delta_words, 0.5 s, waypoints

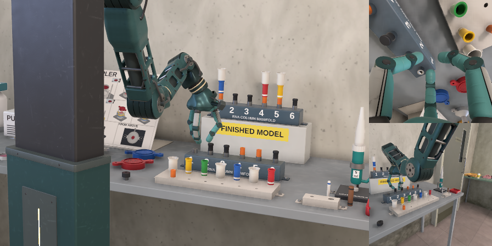R 65 436 1902, 0 100 1, -99 0 -14, 30, tips 0 -23 152, 20 12 152, -20 12 152. Base. Camera 551, 1 20 98, 100 -3 0

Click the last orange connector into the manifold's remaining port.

R left 75 down 37 near 104 tipaway 0 close 3t500501500i499499501m501499501 B500500500
